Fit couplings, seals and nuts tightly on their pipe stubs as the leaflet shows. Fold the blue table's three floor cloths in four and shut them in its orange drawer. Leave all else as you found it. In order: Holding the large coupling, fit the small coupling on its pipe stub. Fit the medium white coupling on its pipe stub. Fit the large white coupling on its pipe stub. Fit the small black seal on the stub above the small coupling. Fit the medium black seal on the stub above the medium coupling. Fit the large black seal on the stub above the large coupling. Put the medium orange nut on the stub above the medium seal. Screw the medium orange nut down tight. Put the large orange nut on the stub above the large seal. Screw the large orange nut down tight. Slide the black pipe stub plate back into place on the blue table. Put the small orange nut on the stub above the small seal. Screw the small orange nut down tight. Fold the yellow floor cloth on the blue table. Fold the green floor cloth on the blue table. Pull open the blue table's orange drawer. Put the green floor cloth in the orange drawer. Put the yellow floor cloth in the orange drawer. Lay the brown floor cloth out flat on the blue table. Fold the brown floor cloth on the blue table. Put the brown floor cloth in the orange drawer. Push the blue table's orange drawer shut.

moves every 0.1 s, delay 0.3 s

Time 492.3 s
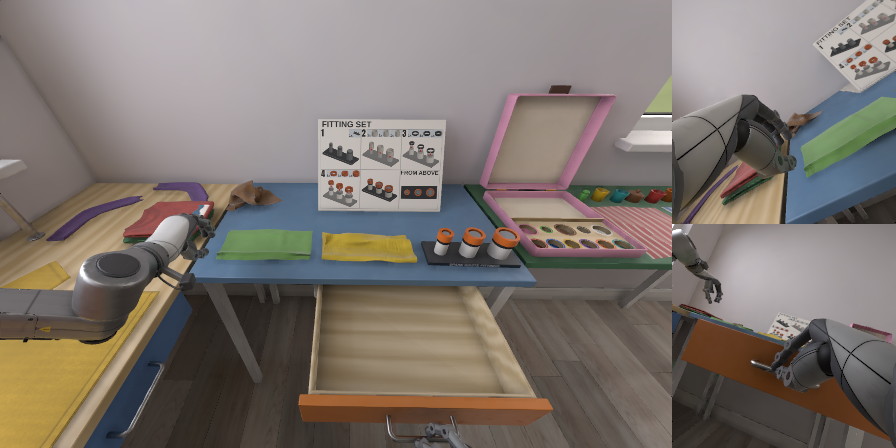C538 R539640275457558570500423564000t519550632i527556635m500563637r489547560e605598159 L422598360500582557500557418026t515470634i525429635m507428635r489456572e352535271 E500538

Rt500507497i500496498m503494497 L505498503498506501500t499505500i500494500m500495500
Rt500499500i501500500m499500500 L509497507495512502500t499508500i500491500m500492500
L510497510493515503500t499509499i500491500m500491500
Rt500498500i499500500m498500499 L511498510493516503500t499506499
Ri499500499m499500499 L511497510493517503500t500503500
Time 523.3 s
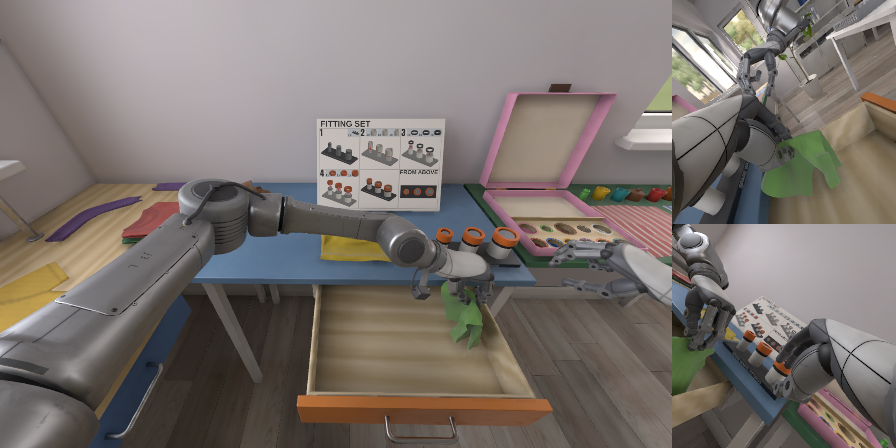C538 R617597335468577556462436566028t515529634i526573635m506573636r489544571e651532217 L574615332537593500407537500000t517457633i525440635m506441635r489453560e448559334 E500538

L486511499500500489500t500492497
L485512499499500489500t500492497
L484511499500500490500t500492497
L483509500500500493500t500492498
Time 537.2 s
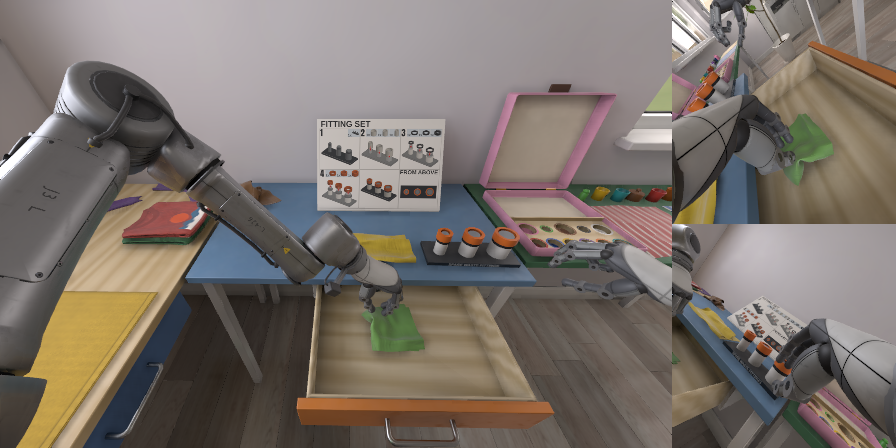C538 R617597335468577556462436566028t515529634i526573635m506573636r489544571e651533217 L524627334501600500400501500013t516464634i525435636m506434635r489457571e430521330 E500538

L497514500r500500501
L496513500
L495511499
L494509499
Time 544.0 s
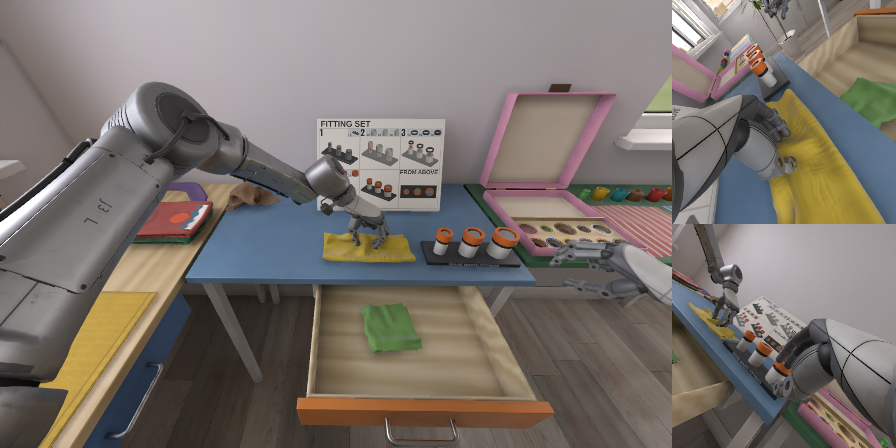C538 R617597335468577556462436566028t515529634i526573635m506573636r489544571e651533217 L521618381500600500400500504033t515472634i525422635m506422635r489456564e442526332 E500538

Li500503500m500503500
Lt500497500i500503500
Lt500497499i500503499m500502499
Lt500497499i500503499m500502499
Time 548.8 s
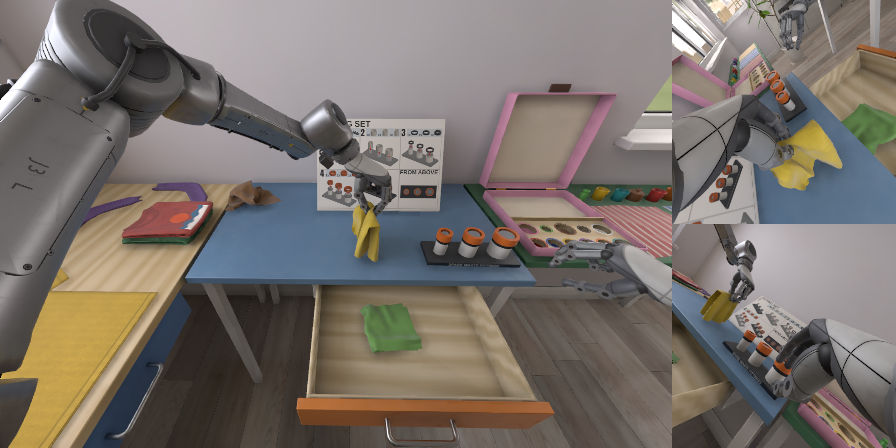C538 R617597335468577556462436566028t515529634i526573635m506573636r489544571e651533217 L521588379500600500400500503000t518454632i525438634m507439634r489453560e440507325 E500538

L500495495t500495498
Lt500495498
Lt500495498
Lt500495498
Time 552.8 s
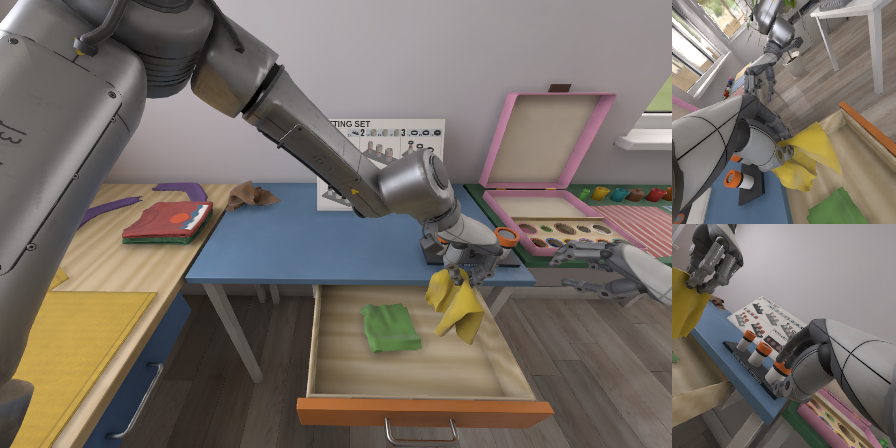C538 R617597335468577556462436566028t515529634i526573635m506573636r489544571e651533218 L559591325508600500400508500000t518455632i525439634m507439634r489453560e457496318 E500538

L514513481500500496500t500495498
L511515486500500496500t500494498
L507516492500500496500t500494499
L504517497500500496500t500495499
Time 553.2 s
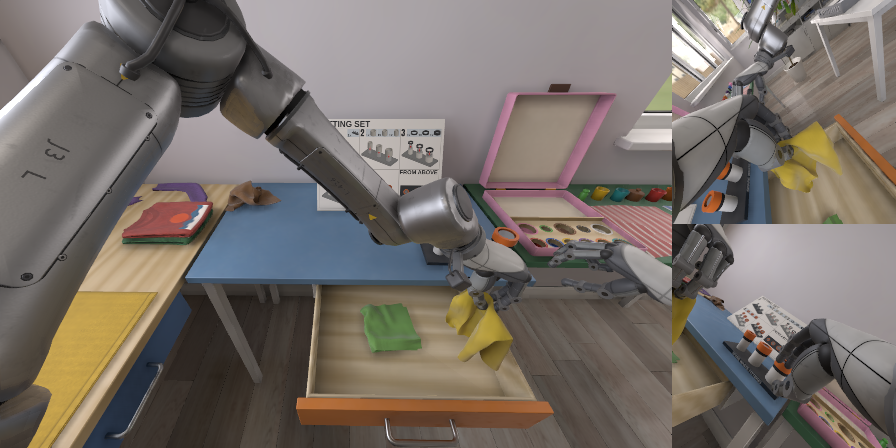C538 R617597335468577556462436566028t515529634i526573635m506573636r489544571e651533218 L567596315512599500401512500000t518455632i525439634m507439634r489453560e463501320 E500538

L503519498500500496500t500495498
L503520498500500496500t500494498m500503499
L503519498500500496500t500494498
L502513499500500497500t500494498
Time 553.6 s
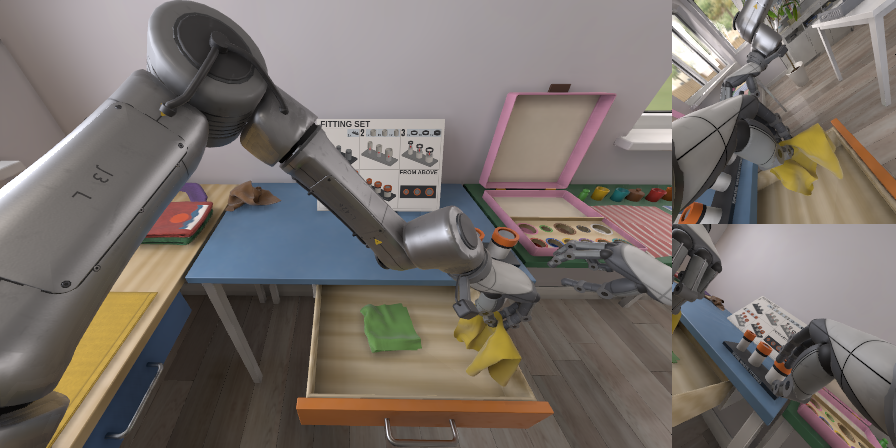C538 R617597335468577556462436566028t515529634i526573635m506573636r489544571e651533218 L572603311517598500402517500000t518455633i526439634m507439634r489453560e465511324 E500538

Lt500494498
Lt500494498
Lt500494498
Lt500494498
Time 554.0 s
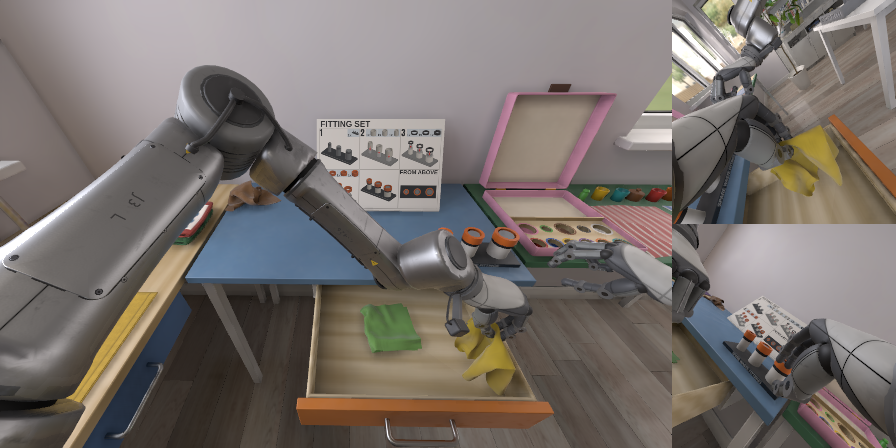C538 R617597335468577556462436566028t515529634i526573635m506573636r489544571e651533217 L573610311522598500402522500000t518455633i526439634m507439634r489453560e464523328 E500538

Lt500494498
Lt500494498
Lt500494498
Lt500494498i499504499
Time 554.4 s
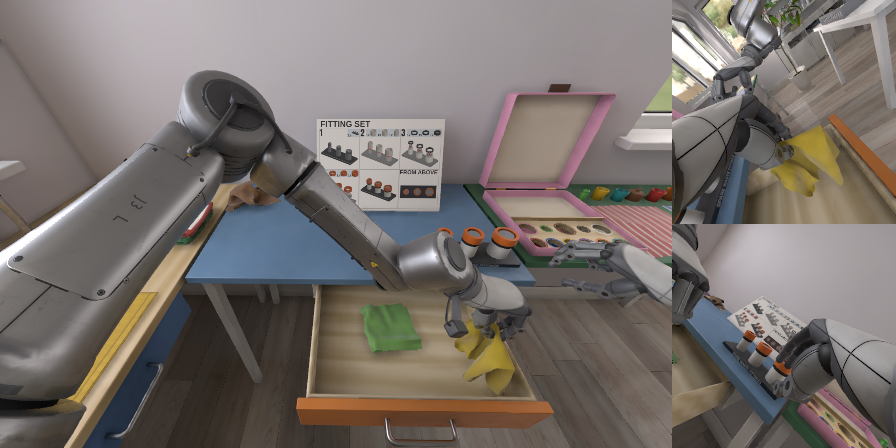C538 R617597335468577556462436566028t515529634i526573635m506573636r489544571e651533218 L573610311522597500403522500000t518455633i526439634m507439634r489453560e464523329 E500538

Lt500494498
Lt500494498
Lt500494498
Lt500494498
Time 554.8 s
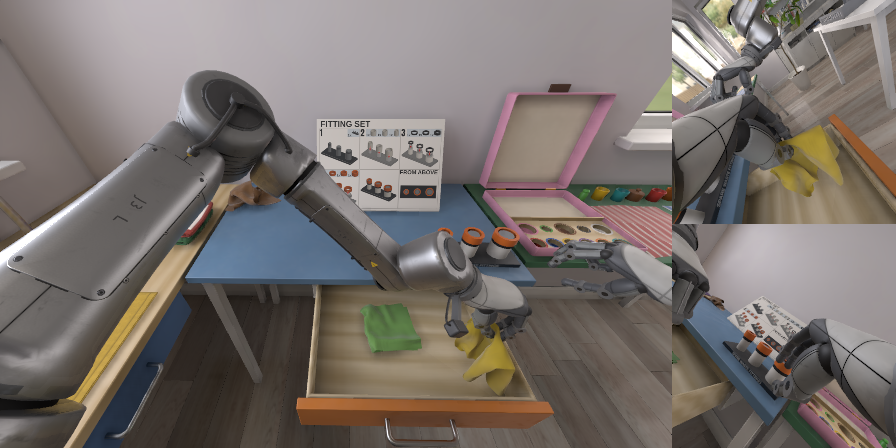C538 R617597335468577556462436566028t515529634i526573635m506573636r489544571e651533218 L573610311522597500403522500000t518455633i525439635m507439634r489453560e464523328 E500538

Lt500494498
Lt500494498
L499503500500500499500t500494498
L498509500500500498500t500494498
L497513501500500498500t500494498
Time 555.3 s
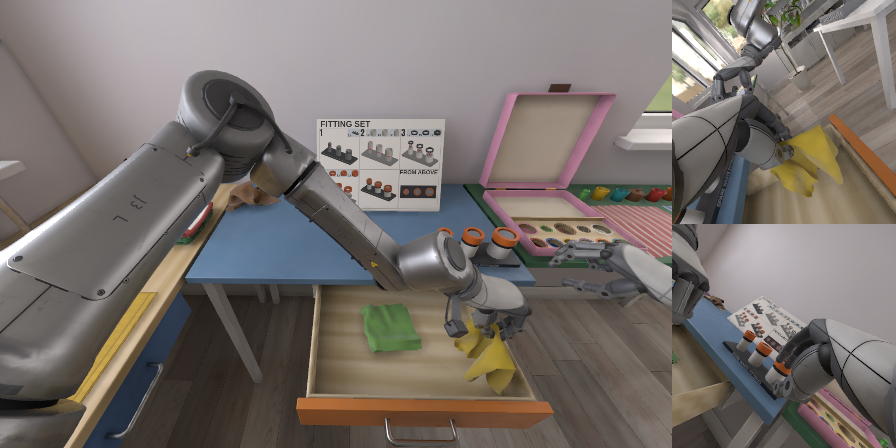C538 R617597335468577556462436566028t515529634i526573635m506573636r489544571e651533218 L573610311522597500403522500000t518455633i525439635m507439634r489453560e464523328 E500538

L496513501500500498500t500494498
L494512501500500497500t500494498m500504499
L491511500501500497500t500494498
L489510500500500497500t500494498
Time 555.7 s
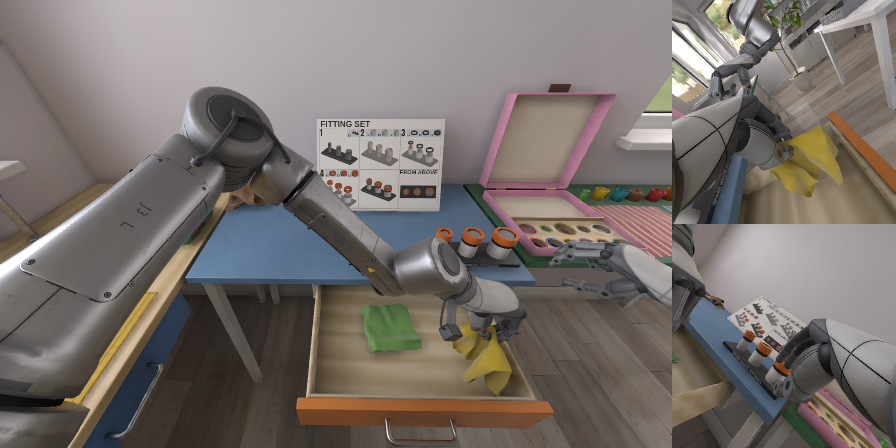C538 R617597335468577556462436566028t515529634i526573635m506573636r489544571e651533218 L573614311524597500403524500000t518455633i525439635m507439634r489453560e462528330 E500538

L487510499500500497500t500493498
L486510499500500497500t500493498
L485509499500500498500t500493498i499505499
L484507499500500498500t500493498
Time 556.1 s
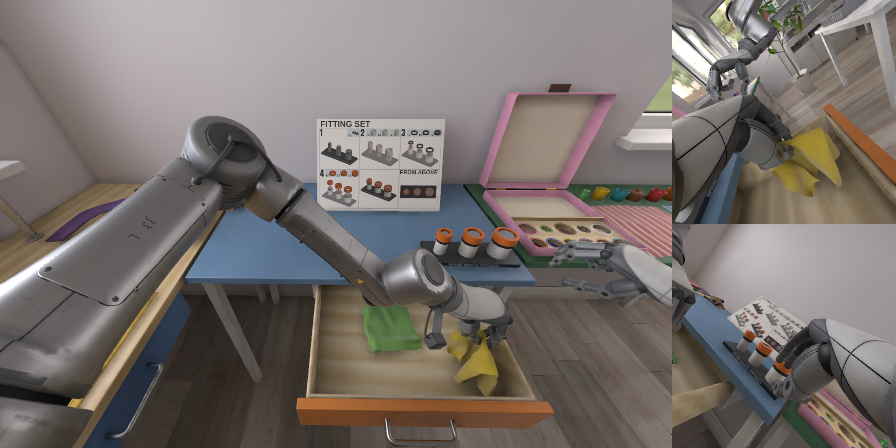C538 R617597335468577556462436566028t515529634i526573635m506573636r489544571e651533218 L570619312528596500404528500000t518455633i525439635m507440635r489453560e457537333 E500538

L483507499500500498500t500493497m499504498
L483506500t500492497
L483506499500501499500t500492497i499505498e483510500
L483505500500500498500t500492497m500504498e481510500
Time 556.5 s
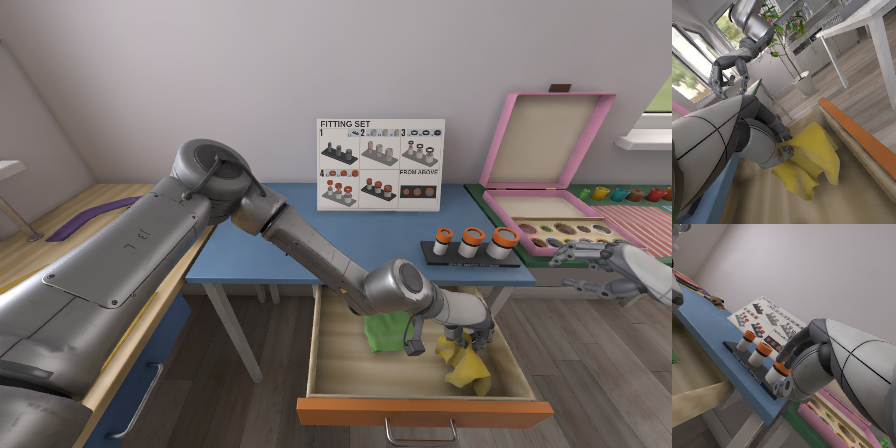C538 R617597335468577556462436566028t515529634i526573635m506573636r489544571e651533218 L565623312531595500405531500000t518455633i525439635m507439635r489453560e449545334 E500538

L483506499500500498500t500492497
L482506499t500492497
L483506499500500499500t500492497
L488504500t500492497
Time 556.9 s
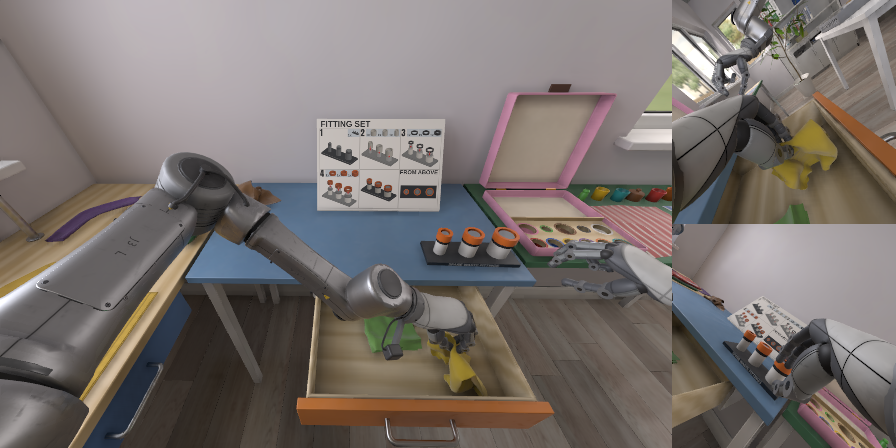C538 R617597335468577556462436566028t515529634i526573635m506573636r489544571e651533218 L558625312534594500406534500000t518455633i525439635m506440635r489453560e441550335 E500538

L494501499t500492497
Lt500492497
Lt500492497
Lt500492497
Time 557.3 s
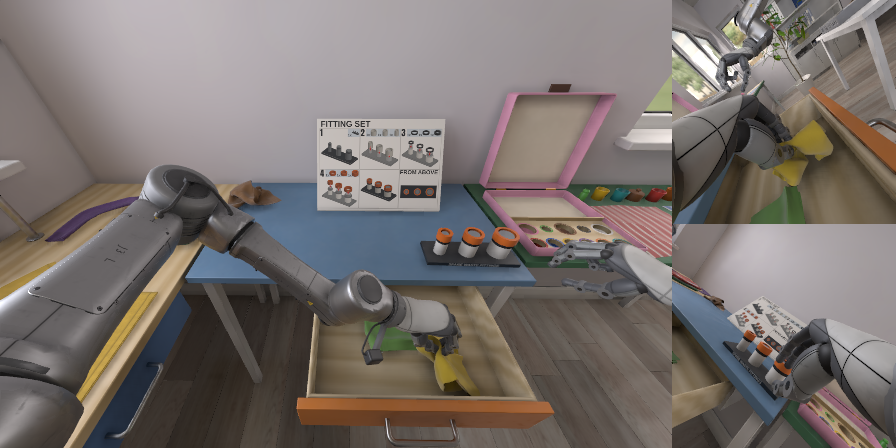C538 R617597335468577556462436566028t515529634i526573635m506573636r489544571e651533218 L552628312535593500407535500000t518455633i525439635m507440635r489453560e434555334 E500538

Lt500492497
Lt500492497
L495501499500500499500t500492497
L490504499t500492497
L486506498t500492497
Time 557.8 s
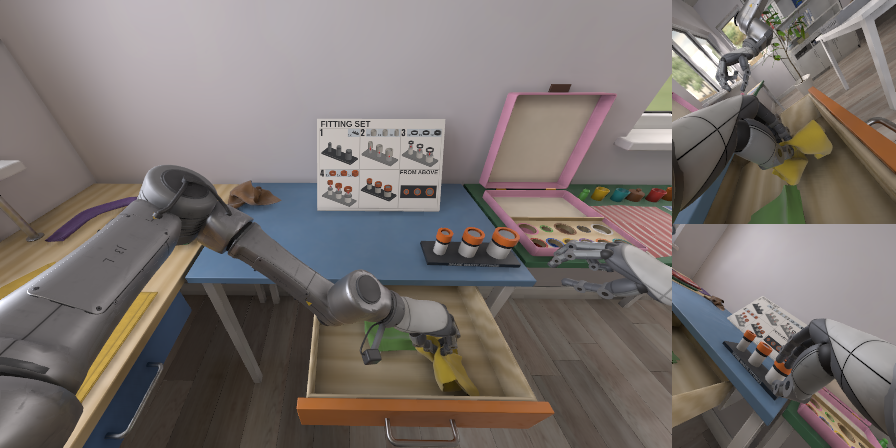C538 R617597335468577556462436566028t515529634i526573635m506573636r489544571e651533218 L551628312535594500406535500000t518455633i525439635m507440635r489453560e433555334 E500538

L485507498t500492497
L486507498t500492497
L487507498t500492497
L488507498t500492497
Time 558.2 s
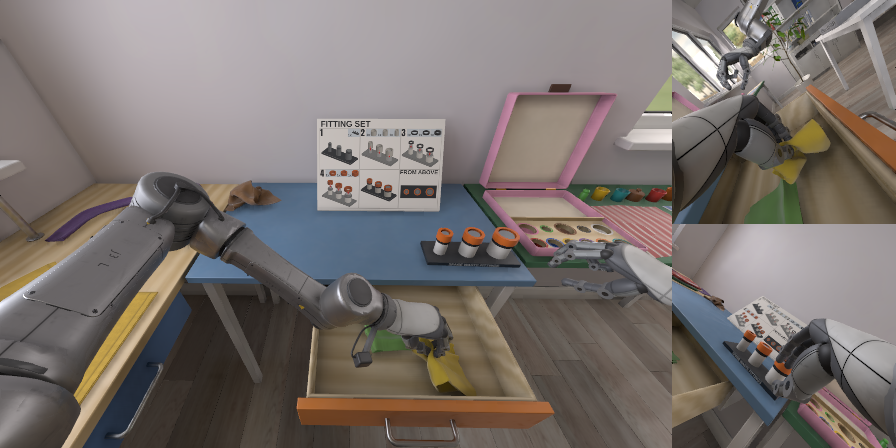C538 R617597335468577556462436566028t515529634i526573635m506573636r489544571e651533218 L547630312536593500407536500000t518455633i525439635m507440635r489453560e430557334 E500538

L488508498t500492497
L488508498t500492497
L488507498t500492497
L491505498t500492497
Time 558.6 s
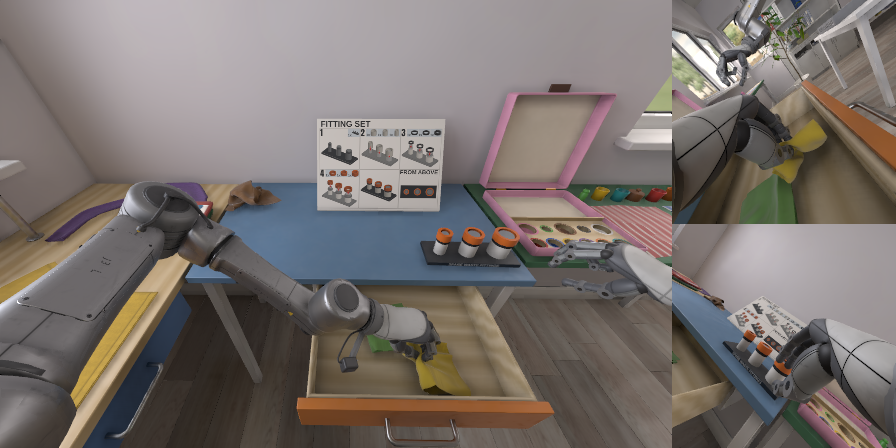C538 R617597335468577556462436566028t515529634i526573635m506573636r489544571e651533218 L542633311536593500407536500000t518455633i525439635m507440635r489453560e424561332 E500538

Lt500492497
Lt500492497
Lt500492497
Lt500492497
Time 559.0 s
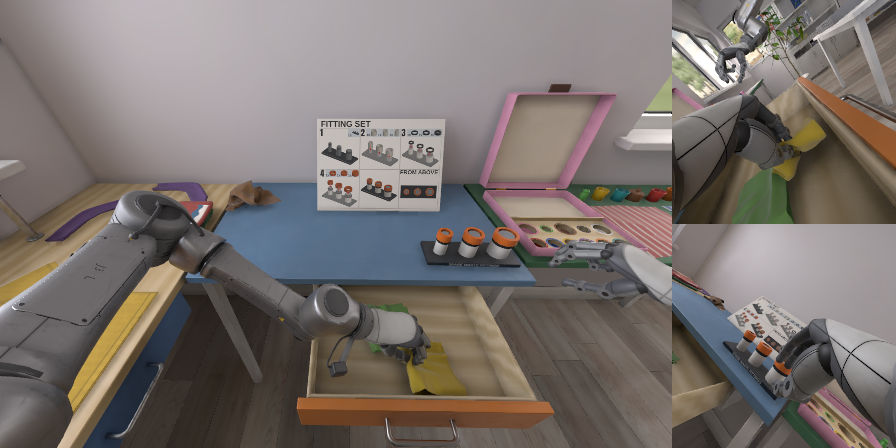C538 R617597335468577556462436566028t515529634i526573635m506573636r489544571e652533218 L538636311536593500407536500000t518455633i525439635m507440635r489453560e420564331 E500538

Lt500492497
Lt500493498
L498499500t500497499i500502499m500501499r500501503
L497499500t499504501i500499500m500499500r500501506
L496499499t498511501i501494500m500493500r500503510
L496499499t499508501i501497501m500497501
L495499499t499507501i500495501m500495501
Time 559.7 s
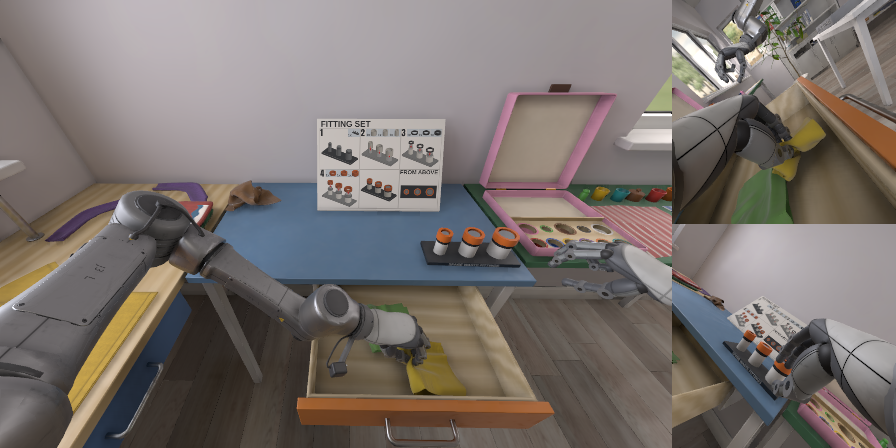C538 R617597335468577556462436566028t515529634i526573635m506573636r489544571e651533218 L538636311536593500407536500000t518455633i525439635m507439635r489454561e419565331 E500538

L495499499i500498500m500498500
L495499500t499505500i500495500m500495500
L494499500t499507500i500493500m500493500
L491499499500500501500t499507500i500493500m500493500
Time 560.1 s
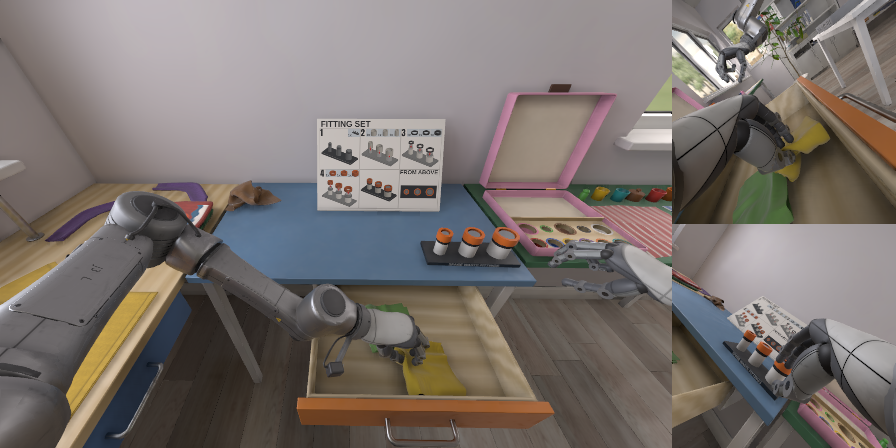C538 R617597335468577556462436566028t515529634i526573635m506573636r489544571e651533218 L537636311536593500407536500014t516464634i526435636m507435635r489457571e418565331 E500538

L488499499500500502500
L487498500500500502500
L487496499500500503500
L489491499500500504500
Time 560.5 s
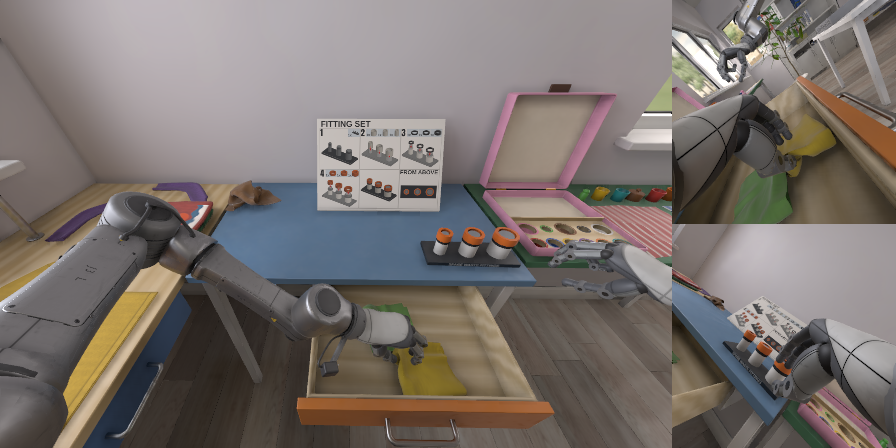C538 R617597335468577556462436566028t515529634i526573635m506573636r489544571e651533218 L534636311536593500407536500028t515472635i526427636m507427635r489457571e415564330 E500538

L492485500500500504500
L494480499500501505500e511458504
L495477499500501506500e514451504
L496475499500500506500
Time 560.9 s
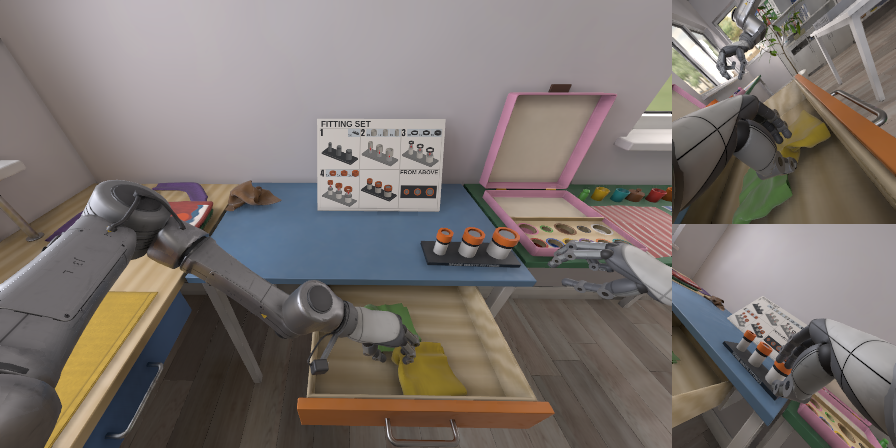C538 R617597335468577556462436566028t515529634i526573635m506573636r489544571e652533218 L529634311532595500405532500032t515473635i526425636m507425635r489457571e414558330 E500538

L496476499500500506500
L495476499500500506500
L496478499500500506500
L497487499
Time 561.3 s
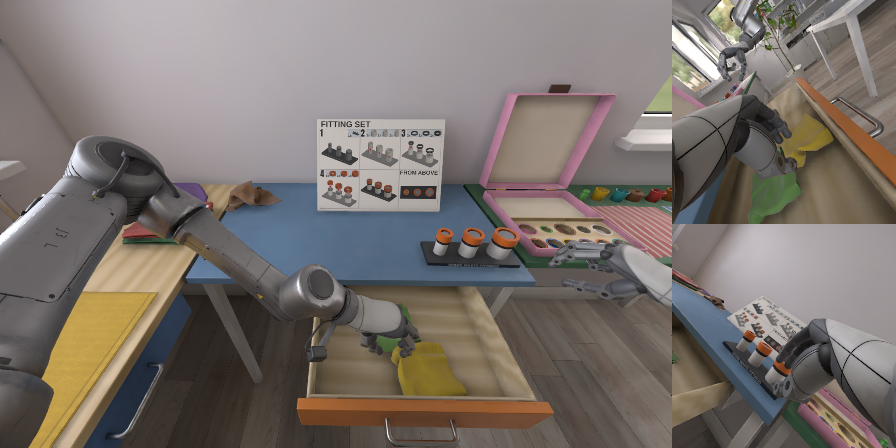C538 R617597335468577556462436566028t515529634i526573635m506573636r489544571e651533218 L527626311525597500403525500032t515473635i526425636m507425635r489457571e418540331 E500538

hold
hold
hold
L500499499
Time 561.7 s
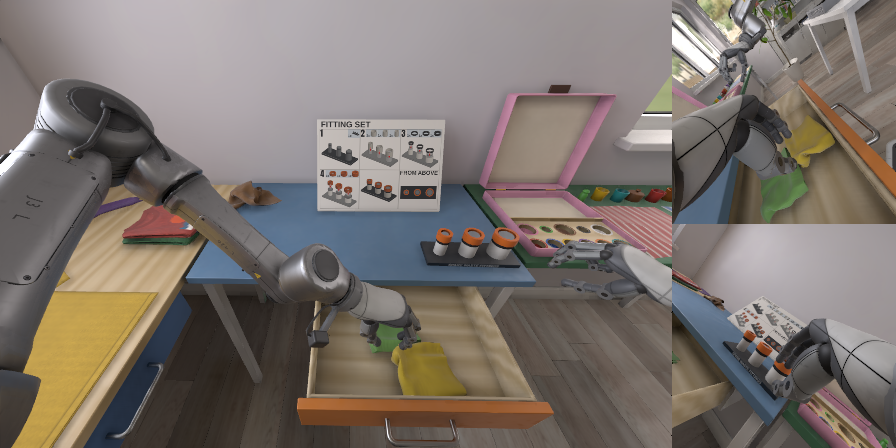C538 R617597335468577556462436566028t515529634i526573635m506573636r489544571e651533218 L525618311517598500402517500032t515473635i526425636m507425635r489457571e422525330 E500538

hold
L500499499
L500499499
hold
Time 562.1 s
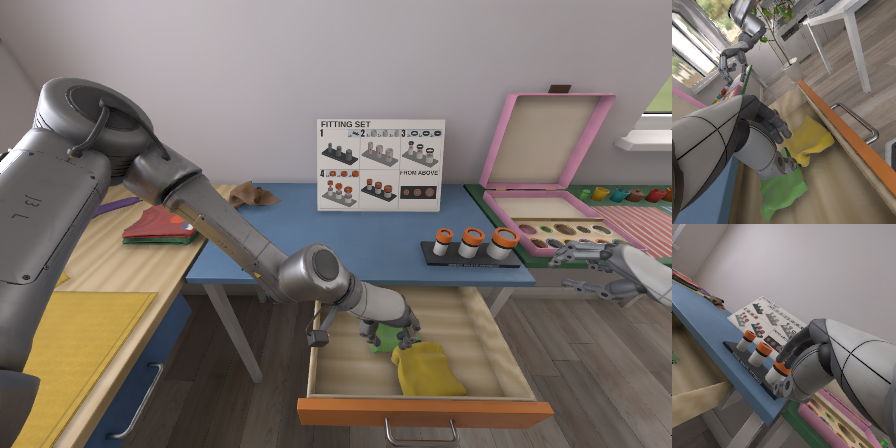C538 R617597335468577556462436566028t515529634i526573635m506573636r489544571e652533218 L525618311517598500402517500032t515473635i526425636m507425635r489457571e422525330 E500538

hold
L505508499t500499500i500501500m500501500
L510517498t500503500i500497500m500497500
L513521498t499505499i500495500m500495500
L512521498
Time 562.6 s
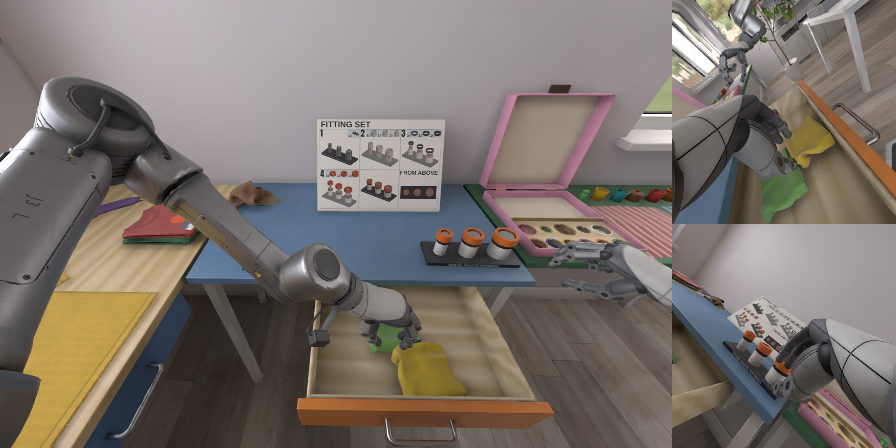C538 R617597335468577556462436566028t515529634i526573635m506573636r489544571e652533218 L526618311517598500402517500032t515473635i526425636m507425635r489457571e422525330 E500538

L511520499
L510520498t500501500
L507517498
L504515499
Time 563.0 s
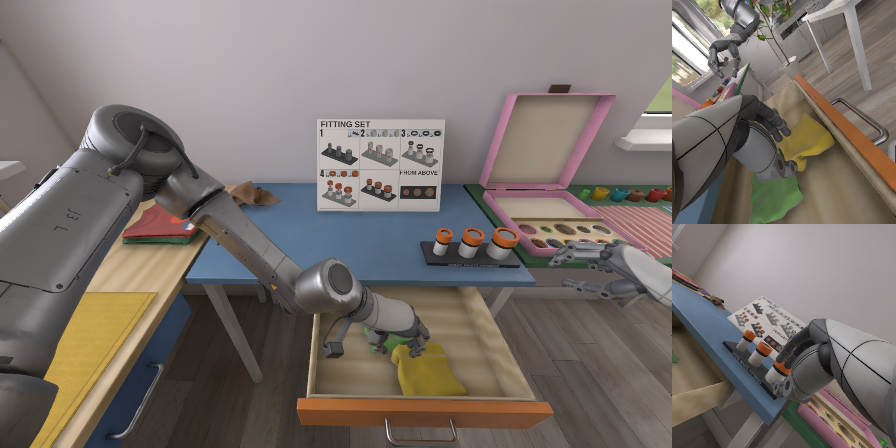C538 R617597335468577556462436566028t515529634i526573635m506573636r489544571e651533218 L531628310517599500401517500041t514478634i526421636m507421635r489457571e428533332 E500538

L501514499
L500514499
L500514499
L501513499e504512501
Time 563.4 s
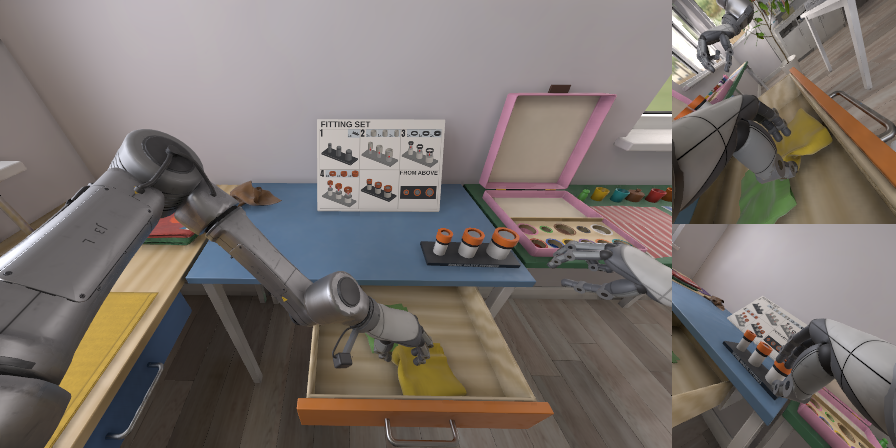C538 R617597335468577556462436566028t515529634i526573635m506573636r489544571e651533218 L534635310517599500401517500042t514479634i526421636m507420635r489457571e431541334 E500538

L500508499
hold
hold
hold
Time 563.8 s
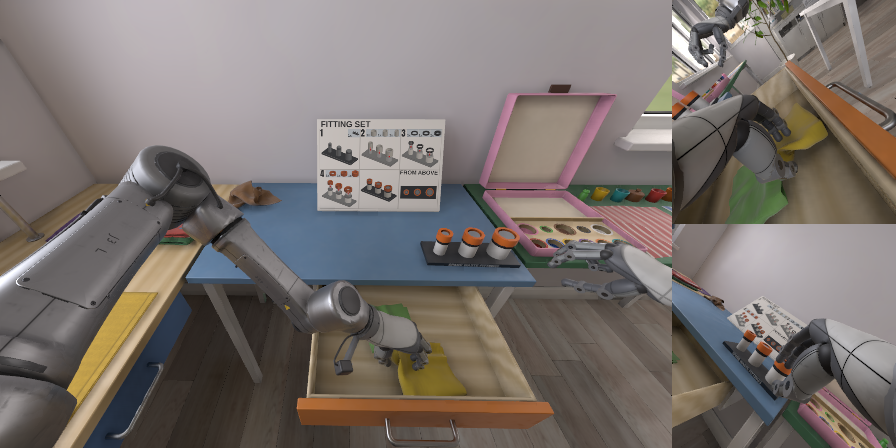C538 R617597335468577556462436566028t515529634i526573635m506573636r489544571e651533218 L535641310517598500402517500042t514479634i526421636m507420635r489457571e432547334 E500538

hold
hold
L499499500
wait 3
L499501499t500499500i500501500
L499503499t500495500i500503500m500502500r500500499
Lt500499500i500502500m500501500r500500501
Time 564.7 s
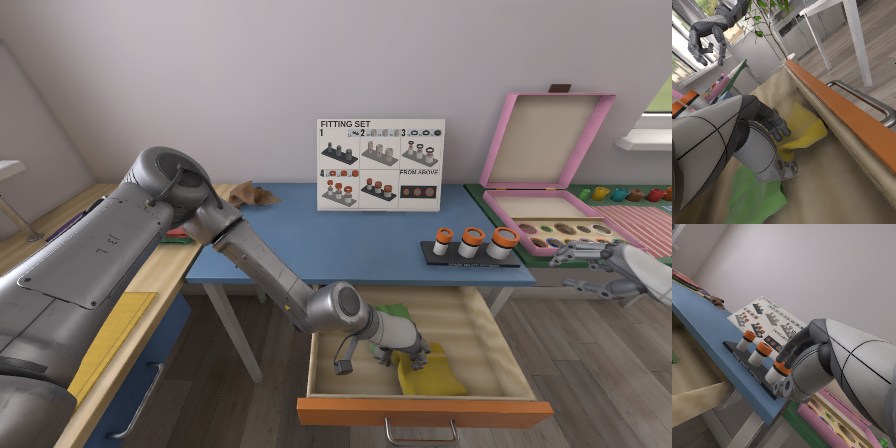C538 R617597335468577556462436566028t515529634i526573635m506573636r489544571e651533218 L535641310517598500402517500042t514479634i526421636m507420635r489457571e432547334 E500538

Lt500497500i500503500m500503500r500500501
Lt500497500r500500499
Lt500500501i500501500m500501500r500499500
Lt500499500i500502500m500501500r499500500
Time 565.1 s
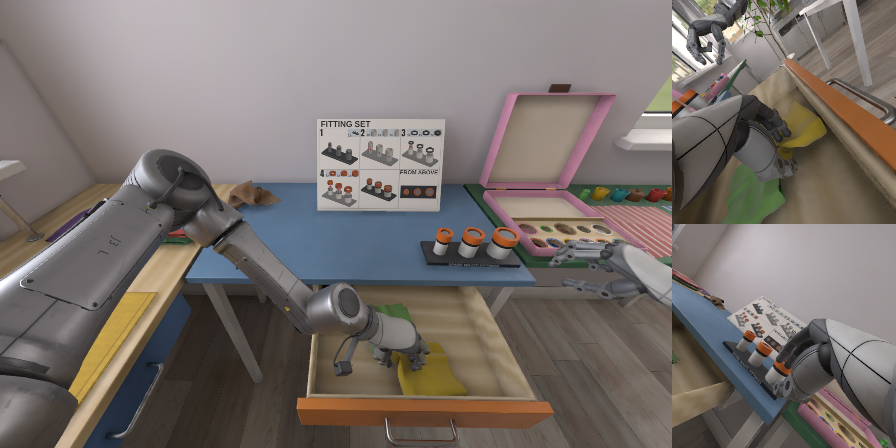C538 R617597335468577556462436566028t515529634i526573635m506573636r489544571e651533218 L534642310517598500402517500038t514476634i526423636m507422635r489457571e432548334 E500538

Lm500501500r500500501
Lt500497500
Lt500494499i500502499m500502499r500500498
Lt500498500i500502500m500502500r500501500
Lt500499500m500501500r500500501
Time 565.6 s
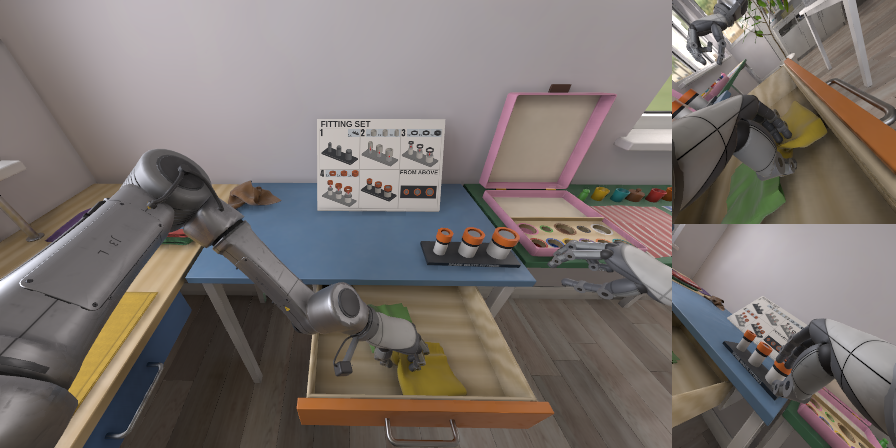C538 R617597335468577556462436566028t515529634i526573635m506573636r489544571e651533218 L534642310517598500402517500032t515474634i526426636m507424635r489456571e432548334 E500538

Lt500496499i500502500m500501500r500500499
Lt500498500i500502500m500502500r500499500
Li500502500m500504500
Li500501500m500500501r500500501
Lt500496499i500503499m500501499r500500498
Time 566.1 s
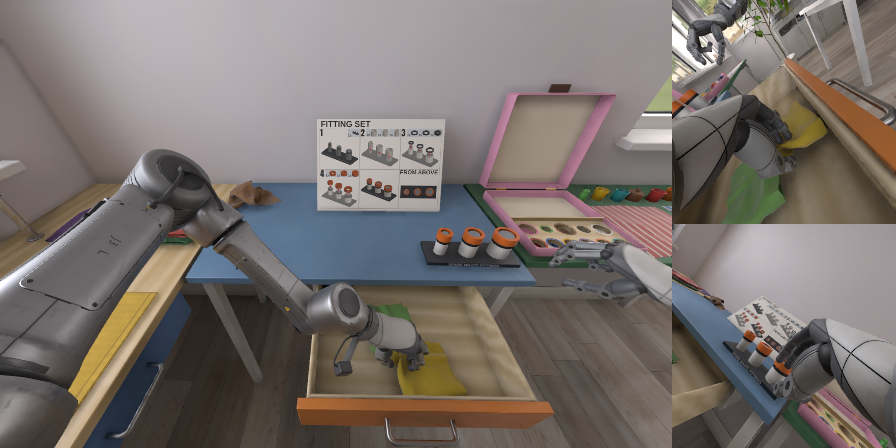C538 R617597335468577556462436566028t515529634i526573635m506573636r489544571e651533218 L534642310517598500402517500026t515470634i526428635m507426635r489457571e432548334 E500538

Lt500499500i500502500m500502500r500501500
Li499500500m500501500r500500501
Lt500497500i500501500m500502500r500500499
Lt500499500i500501500m500501500r500500501
Lr500500501
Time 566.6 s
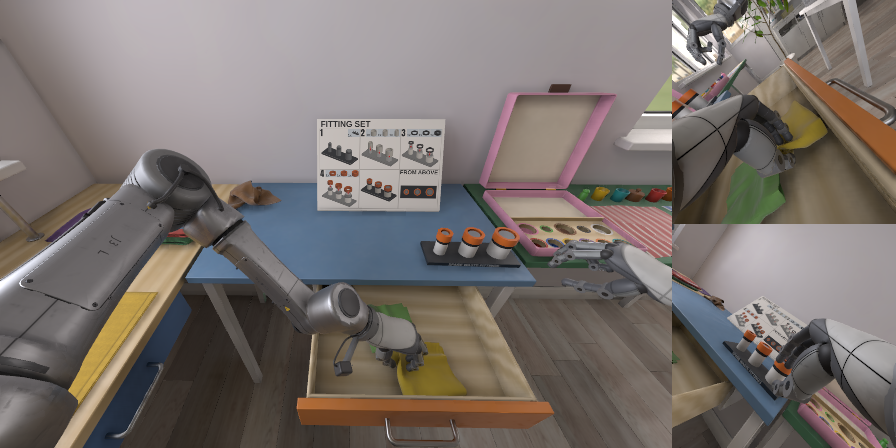C538 R617597335468577556462436566028t515529634i526573635m506573636r489544571e651533218 L534642310517598500402517500020t516467634i526432635m507429635r489457571e432548334 E500538

Lt500497499i500502499m500502499r500500498
Lt500499500i500502500m500502500r500499500
Lt500501500i500499500m500499500r500500501
Lt500498500i500501500m500501500r500500499
Lt500496500r500500497
Lt500496499r500500497
Lt500502501i500500501m500501501r500500502
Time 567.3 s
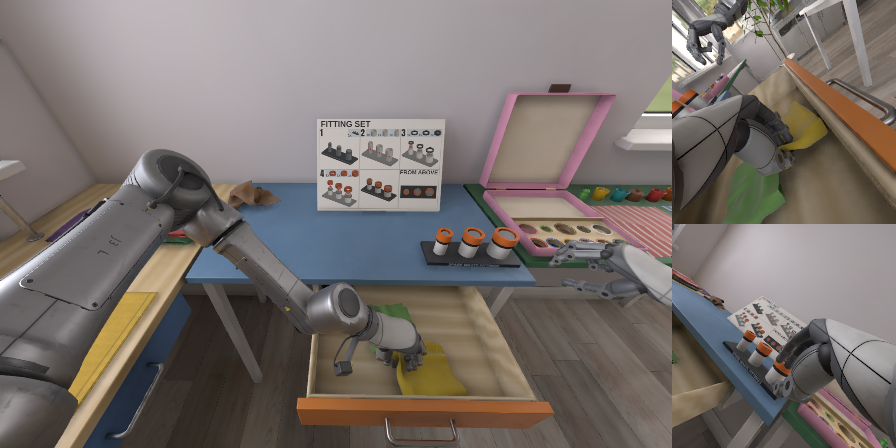C538 R617597335468577556462436566028t515529634i526573635m506573636r489544571e651533218 L534642310517598500402517500016t516465634i526434635m507432635r489456571e432548334 E500538

Lt500501500i500499500m500499500
Lt500497500i500501500m500501500r500499500
Lt500495499m500502499r500500497
Lt500496499r500500497
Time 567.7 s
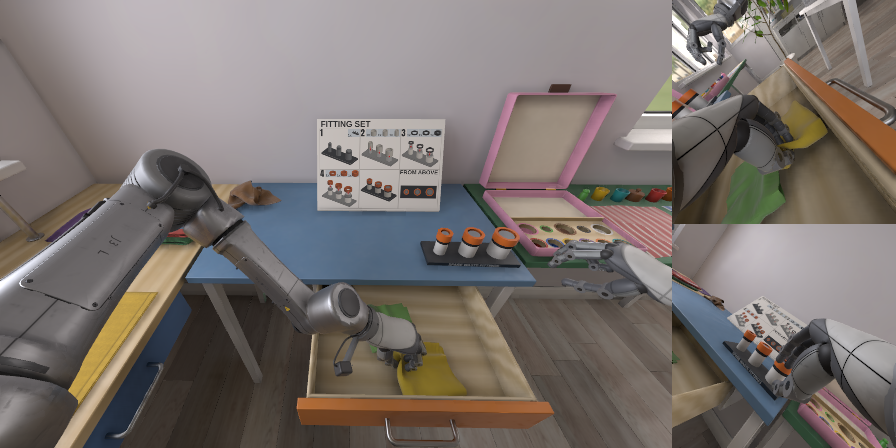C538 R617597335468577556462436566028t515529634i526573635m506573636r489544571e651533218 L534642310517598500402517500012t517462633i526434635m507433635r489456569e432548334 E500538

Li500502500r500500497
Li500501500r500500497
Lt499501501r500499498
Lm500500501
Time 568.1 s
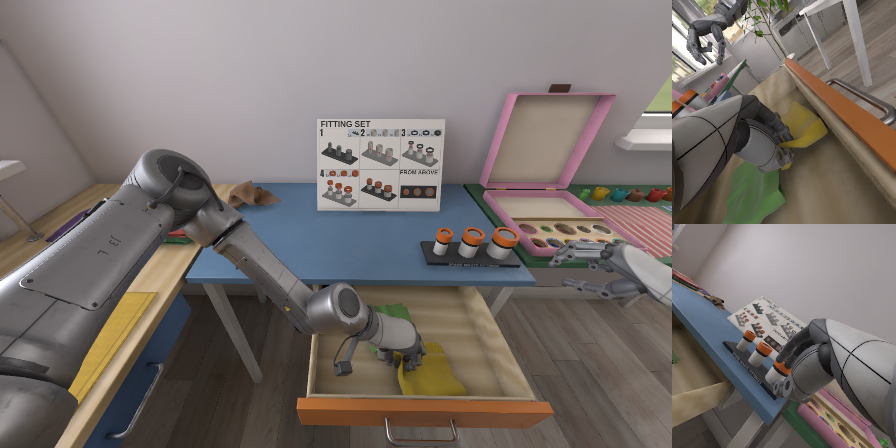C538 R617597335468577556462436566028t515529634i526573635m506573636r489544571e651533218 L534642310517598500402517500008t517459633i526435635m507434634r489456568e432548334 E500538

Lt499500500r500500501
Lt500494498i499503499m500503499r500501500
Lt501491497i499505498m500505498r500499498
Lt500493498i499504499r500499497
Lt500496499r500499497
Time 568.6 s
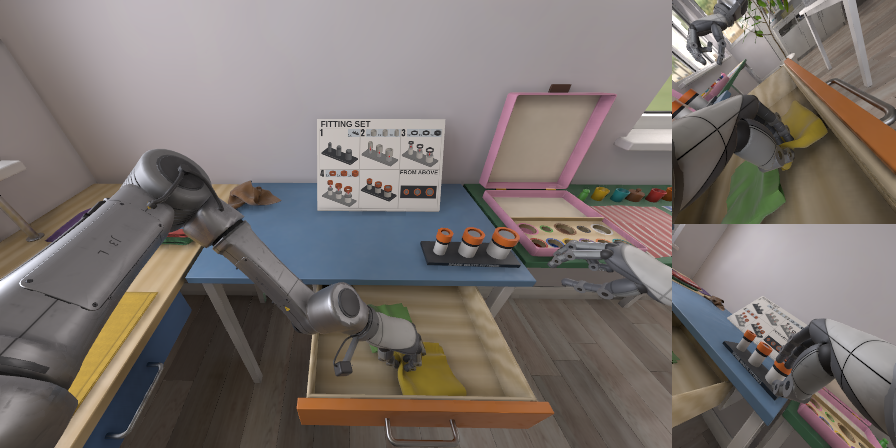C538 R617597335468577556462436566028t515529634i526573635m506573636r489544571e651533218 L534642310517598500402517500007t517459633i525436635m507434635r489455566e432548334 E500538

Lt500496499r500499497
Lt500496499m500502500
Lt500495498i500503499
Lt500495498
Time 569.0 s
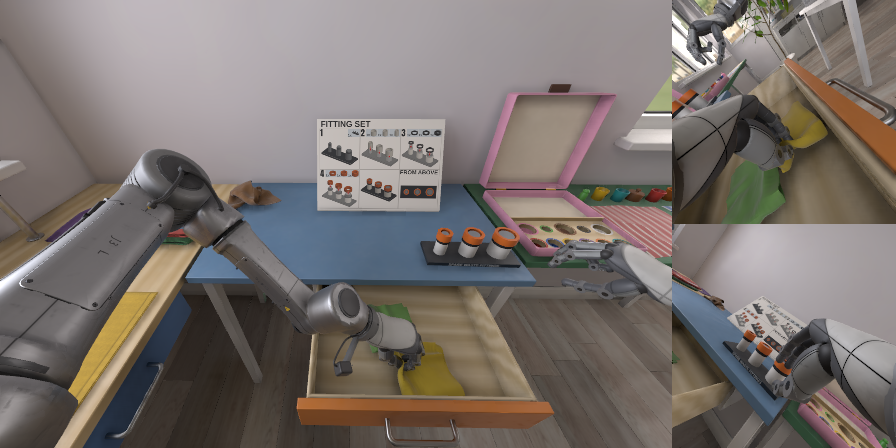C538 R617597335468577556462436566028t515529634i526573635m506573636r489544571e651533218 L534642310517598500402517500000t518454632i525439634m507438633r489454562e432548334 E500538

Lt500495498m500502499
Lt500495498
Lt500495498
Lt500495498
Lt500495498
L496499499t500495498
L493499499t500495498
L492499500t500495498
L492499500t500495498
L492499499t500495498
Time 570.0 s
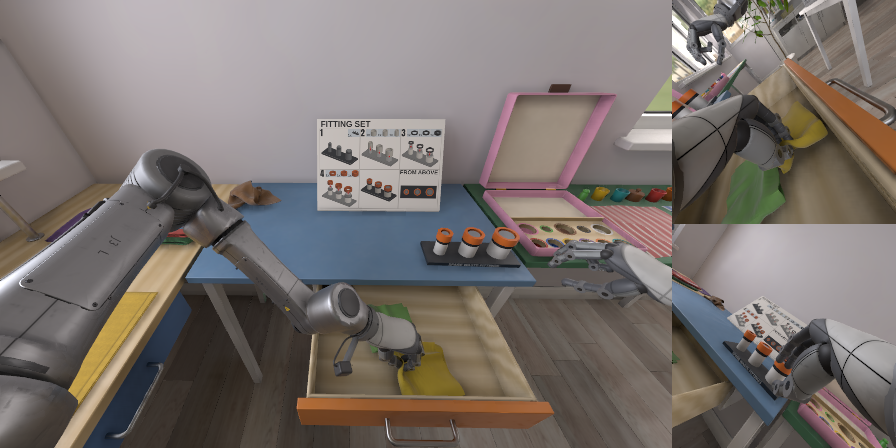C538 R617597335468577556462436566028t515529634i526573635m506573636r489544571e651533218 L534642310517598500402517500000t518454632i525439634m507439634r489454561e432548334 E500538

L492498499t500495498
L492498499t500495498
L492499499t500495498
Lt500495498
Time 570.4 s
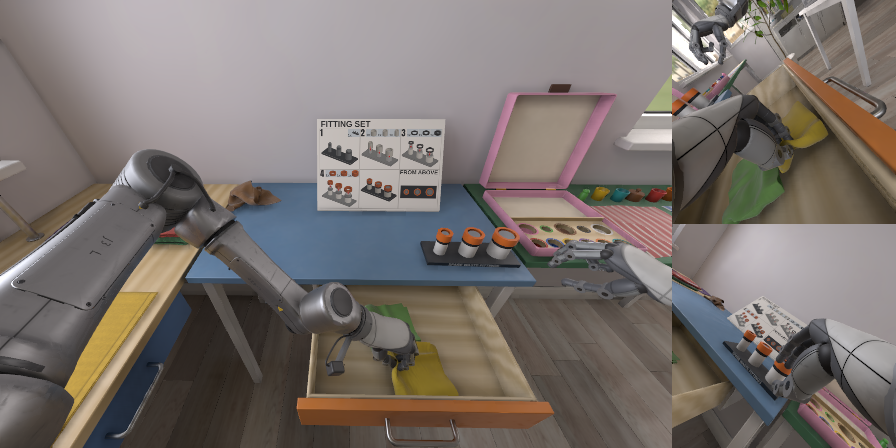C538 R617597335468577556462436566028t515529634i526573635m506573636r489544571e651533218 L531642310517598500402517500000t518454632i525439634m507439634r489454561e428548334 E500538

Lt500495498
L499499500t500495498
Lt500495498
L498499499t500495498
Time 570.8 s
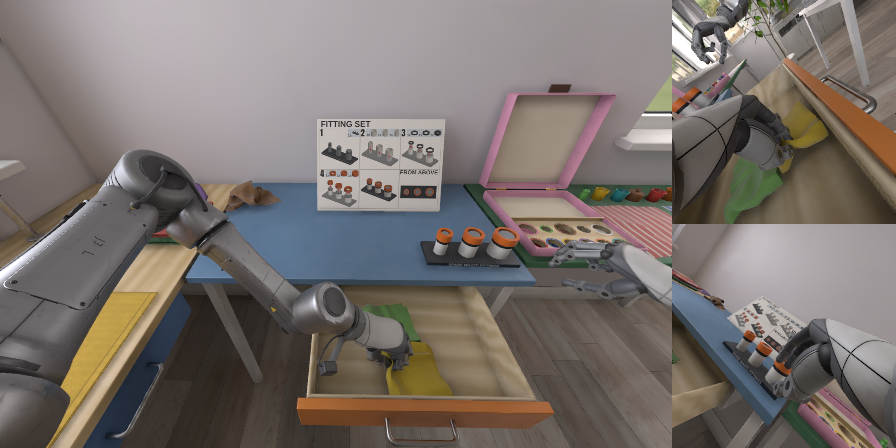C538 R617597335468577556462436566028t515529634i526573635m506573636r489544571e651533218 L528641310517598500402517500000t518454632i525439634m507439634r489454561e426548333 E500538

L493499499t500495499
L488499499t500495499
L485499499500500501500t500495498
L485499499t500495498
L485499499t500495498i499504499
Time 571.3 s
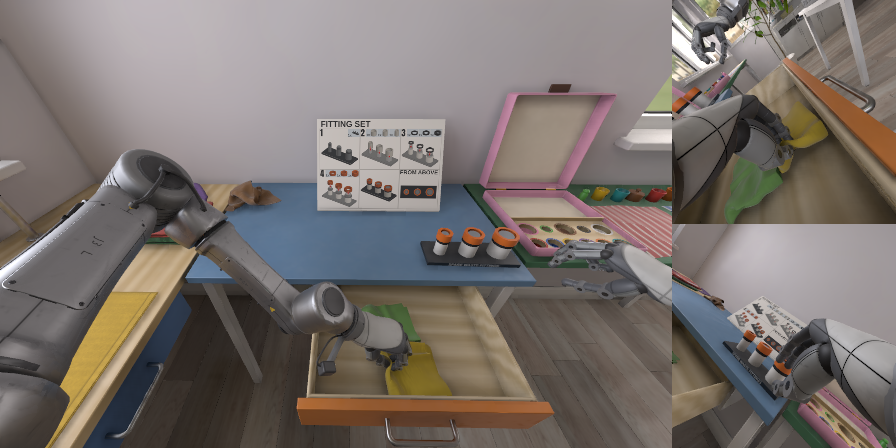C538 R617597335468577556462436566028t515529634i526573635m506573636r489544571e651533218 L527641310517598500402517500000t518454632i525439634m507439634r489454561e424548333 E500538

L485500499500500501500t500495498
L485500499t500495498
L485499499t500495498
L484499499500500501500t500495498i500503499
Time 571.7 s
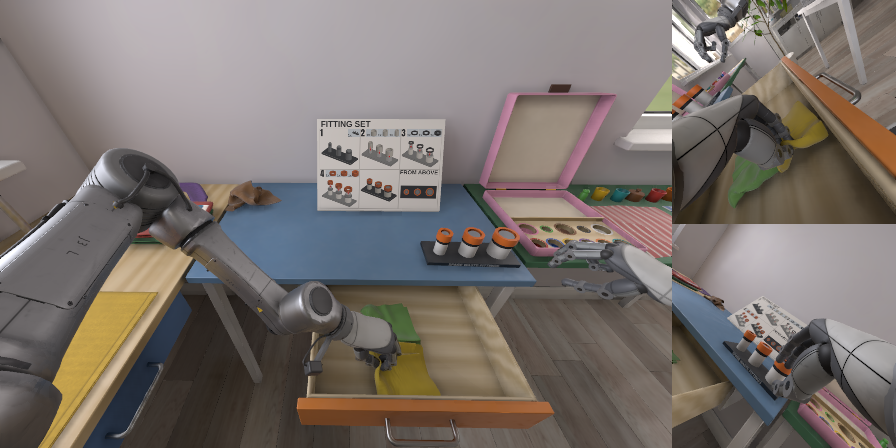C538 R617597335468577556462436566028t515529634i526573635m506573636r489544571e651533218 L521641310516599500401516500000t518454632i525439634m507439634r489454561e419547332 E500538

L485499499t500495498
L485499499t500495498
L485500499500500501500t500495498
L484500500t500495498
